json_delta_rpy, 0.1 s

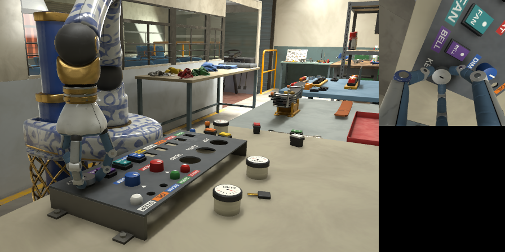R 379 -419 66, 0 -1 -100, 100 -1 0, 33, tips 0 -25 146, 21 12 146, -21 12 146. Base. Camera 847 -855 322, -46 85 -24, 88 48 1

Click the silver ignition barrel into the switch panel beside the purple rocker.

{"arm": {"position": {"x": -0.1, "y": 0.4, "z": -0.3}, "grip": 0.14, "thumb": {"thumb_x": 0.0, "thumb_y": -3.6, "thumb_z": 1.0}, "index": {"index_x": 3.6, "index_y": 2.5, "index_z": 1.1}, "middle": {"middle_x": -4.0, "middle_y": 2.0, "middle_z": 1.1}}}
